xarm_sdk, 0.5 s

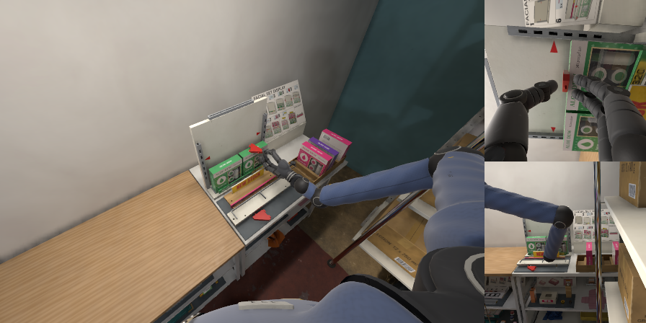R 816 -293 1050, 90 44 1, 1 0 -100, 27, tips 0 -25 177, 15 24 178, -15 24 179. Base. Camera 135 -26 1748, 68 -14 -72, -20 -98 0
arm.set_servo_cartesian([816.3, -292.7, 1050.3, -89.6, 0.1, -63.9])
arm.set_gripper_position(150)
arm.move_thumb(0.0, -25.3, 176.8)
arm.move_index(15.2, 24.2, 177.8)
arm.move_middle(-15.2, 24.2, 178.5)
base.move(0.0, 0.0, 0.0)

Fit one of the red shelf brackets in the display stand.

arm.set_servo_cartesian([832.2, -283.8, 1048.8, -89.8, -0.1, -65.8])
arm.set_gripper_position(152)
arm.move_thumb(0.0, -25.2, 176.1)
arm.move_index(15.2, 24.3, 177.8)
base.move(-0.1, 0.0, 0.0)
